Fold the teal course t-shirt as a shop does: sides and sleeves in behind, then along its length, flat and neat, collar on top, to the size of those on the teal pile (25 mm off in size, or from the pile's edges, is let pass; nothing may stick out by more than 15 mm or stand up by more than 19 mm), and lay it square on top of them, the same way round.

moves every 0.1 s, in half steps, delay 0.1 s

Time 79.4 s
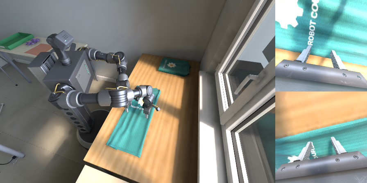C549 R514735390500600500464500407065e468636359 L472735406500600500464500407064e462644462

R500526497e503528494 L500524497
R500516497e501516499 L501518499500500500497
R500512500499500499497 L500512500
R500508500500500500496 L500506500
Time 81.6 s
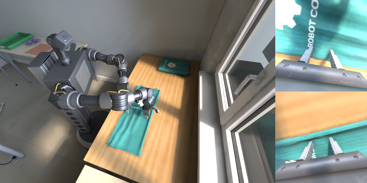C549 R514740389500600500464500407053e468643358 L472740405500600500465500406053e461648460

hold
hold
R500506500
R500506500499500501496 L500504500501500501496
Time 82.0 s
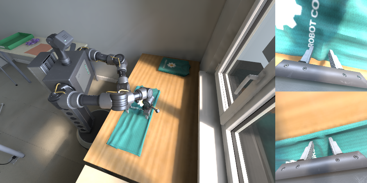C549 R514740389501600500464500407050e468643358 L472740405501600500465500406050e461648460

hold
hold
hold
R500506500501500501495 L501506501500500500496
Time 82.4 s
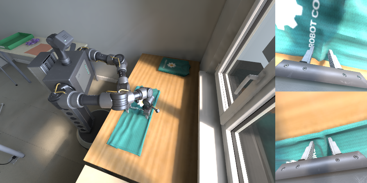C549 R514740389500600499464500407047e469643358 L472740405500600501465501406046e461648460

hold
L501504501500500500497
hold
R500506500500500500496 L501506501500500500497
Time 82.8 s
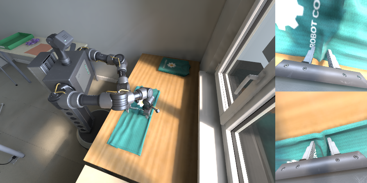C549 R514740389500600500464500407042e468643358 L472740405500600500464500407040e461648460

hold
R500506500500500500497
hold
R500506500500500500497 L500504500500500500496
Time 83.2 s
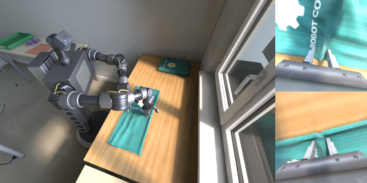C549 R514740389500600500464500407036e468643358 L472740405500600500464500407037e461648460

hold
L500506500501500501497
hold
R500506500501500501496 L501506501500500500497
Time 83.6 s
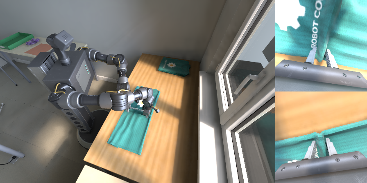C549 R514740389501600500464500407033e468643358 L472740405500600500464501407031e461648460

hold
R500506500500500500497
hold
R500506500500498500497 L500506500501500501495
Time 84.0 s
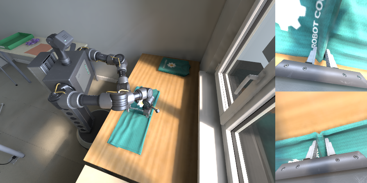C549 R514740389501600500464500407027e468643358 L472740405501600500464500407029e461648460

hold
hold
hold
R500506500499500501495 L501506501500500500496
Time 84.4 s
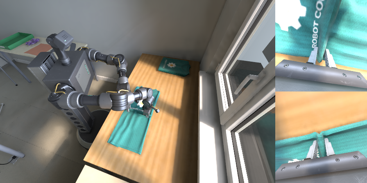C549 R514740389501600500464500407025e468643358 L472740405500600501464501407024e461648460

hold
L501506501500500500497
R500506500501500501500
R500506500501500501495 L501506501500500500497
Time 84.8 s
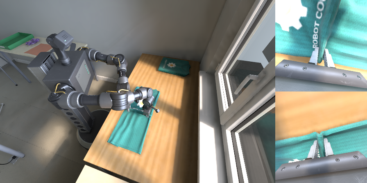C549 R514740389500600499464500407020e468643358 L472740405500600500464500407019e461648460

hold
R500506500500500500500 L501506501500500500497
hold
R500506500500500500494 L501506501501500501495
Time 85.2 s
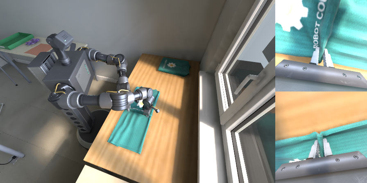C549 R514740389500600500464500407016e468643358 L472740405500600500464500407014e461648460

hold
R501506501500500500497
hold
L501506501500500500495
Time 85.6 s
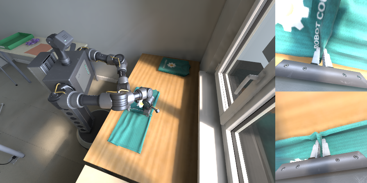C549 R514740389501600500464500407009e468643358 L472740405500600500464500407010e461648460

L501506501500500500495
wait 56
R501502501 L500502503
R501496501 L500496503
R503488503 L501488504
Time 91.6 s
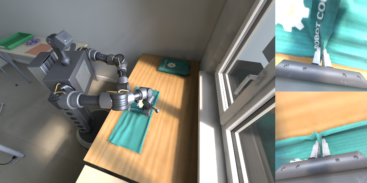C549 R514740389500600500464500407009e468643358 L472740405500600500464500407007e461648460

R503480506 L503480506
R502470507 L502470507
R502464507 L502464507
R502460507 L502460507e502466510
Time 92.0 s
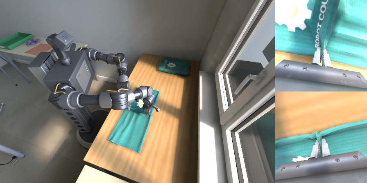C549 R515736390500600500464500407008e468640358 L473736406500600501464500407007e462645462

R503460508 L503460508
R503458508 L502460507
R504458507 L502458507
R503458508 L502458507
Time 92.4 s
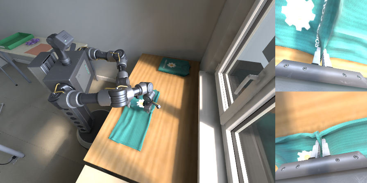C549 R515728392500600500464500407008e468635359 L473728407500600500464500407007e462639464

R504458507 L503458508
R502458507 L503458508
R504460507 L502460507e496460513
R503460508 L502460507e492450509
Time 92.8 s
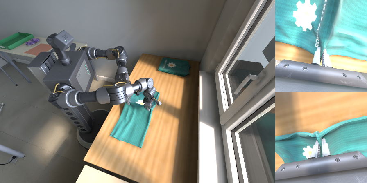C549 R516720393500600500464500407008e467630360 L474719409500600500464500407007e462633466

R502458507 L503458508e492454509
R502458507 L502458507e493464510
R502462507 L502462507
R504466507 L502466507
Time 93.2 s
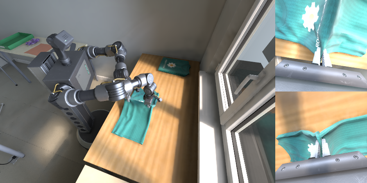C549 R517711395500600500464500407008e466625362 L474711411500600500464500407007e461625468

R503474506 L501474504
R501482504 L500482503
R501488501 L500488503
R500494500
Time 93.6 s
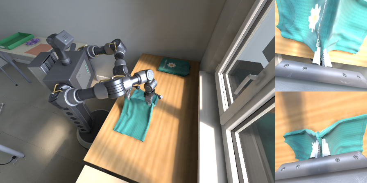C549 R517706396500600500464500407008e465622364 L474706412500600500464500407007e460621469

hold
L500500500
hold
hold
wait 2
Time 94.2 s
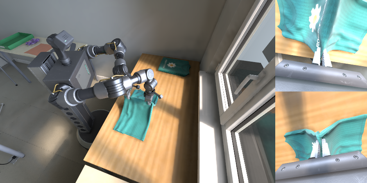C549 R517705396500600500464500407008e465621364 L475705412500600501464500407007e460621469

R500498500 L500498500
R500492500e499490501 L500492500e501492501
R500482500e499480501 L500482500e501482501
R499472501e499470501 L499472499e501472501
R499464501e500466500 L497466500e500466500
R500456500e500458500 L499458501e499458501
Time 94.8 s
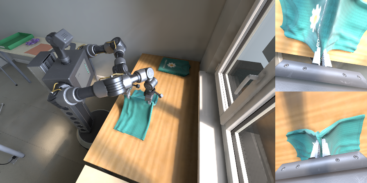C549 R517702396500600500464500407008e465618365 L475702412500600500464500407007e460617469

R500450500e499452501 L500450500e499452501
R499446499e499450501 L500444500e499448501
R499446501e499452501 L500446500e499450501
R500452500e500454500 L499452501e500454503
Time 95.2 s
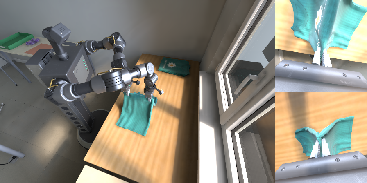C549 R517692396500600500464500407008e465608365 L475692412500600500464500407007e460608469

R500456500e500456500 L500456500e501456501
R500456500e500456500 L500456500e500456500
R500458500e500458500 L500458500e500458500
R500456500e499456501 L499456499e500456500
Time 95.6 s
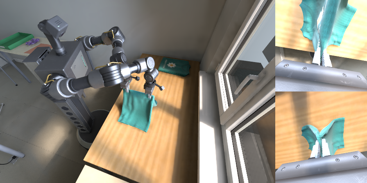C549 R517682396500600500464500407008e464599365 L475682412500600500464500407007e460599469

R500456500e500458500 L499458499e501458501
R499454501e500454500 L500454500e501454501
R499452501e500452500 L499452501e500452503
R499456499e500454500 L499454501e500454503
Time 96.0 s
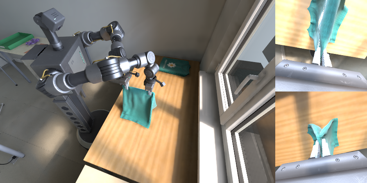C549 R517673396500600500464500407008e465590365 L475673412500600500464500407007e460590469

R500454500e500456500 L500454500e499454501
R500456500e500458500 L500456500e500456500
R500454500e500456500 L500454500e500456500
R499456499e500456500 L500458500e501458501
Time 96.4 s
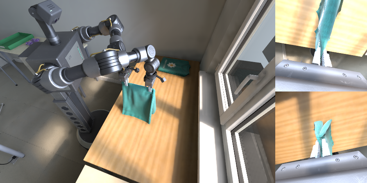C549 R517664396500600500464500407008e464581365 L475664412500600500464500407007e459580469

R499456501e500456500 L500458500e501456501
R499454501e500454500 L499454501e500454500
R500454500e500454500 L497452500e500454500
R499454499e500456500 L499454499e500454500
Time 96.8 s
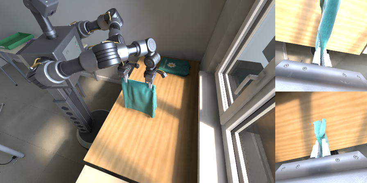C549 R517655396500600500464500407008e464572365 L475655412500600500464500407007e460571469

R500454500e500456500 L500456500e500456500
R500454500e500456500 L500454500e500456503
R500456500e500456500 L500456500e500456503
R499456501e500456500 L499456501e501456501
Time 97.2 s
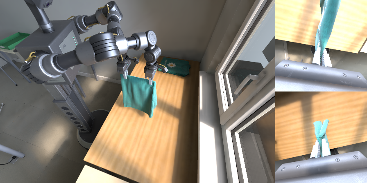C549 R517646396500600500464500407008e464563365 L475646412500600500464500407007e460562469

R499460501e501458501 L499460501e501458501
R500466500e503462500 L500466500e503462500
R500476500e503472500 L500476500e503472500
R500486500e501484499 L500486500e501484501
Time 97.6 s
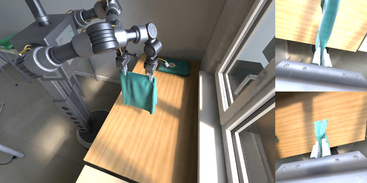C549 R517638396500600500464500407008e465554365 L475638412500600500464500407007e460554469

hold
hold
hold
hold
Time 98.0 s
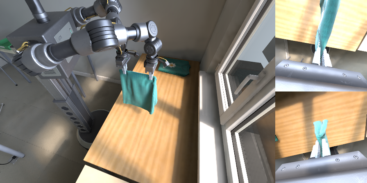C549 R517636396500600500464500407008e465552365 L475636412500600500464500407007e460552469

hold
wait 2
R500498500
hold
hold
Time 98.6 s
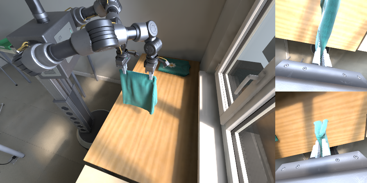C549 R517636396500600500464500407008e465552365 L475636412500600500464500407007e460552469

hold
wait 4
Le504512501
Le509524503
Le510528504
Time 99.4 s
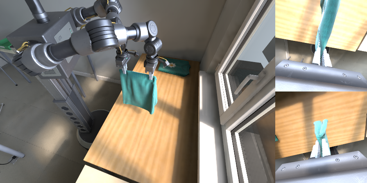C549 R517636396500600500464500407008e465552365 L475636412500600500464500407007e460553469

R500498497500502500500 L501498501
R501500496501504501500 L503498503500504500500
R503500491503506500500 L506498503501506499500
R504498490501508499500 L510500504501508499500
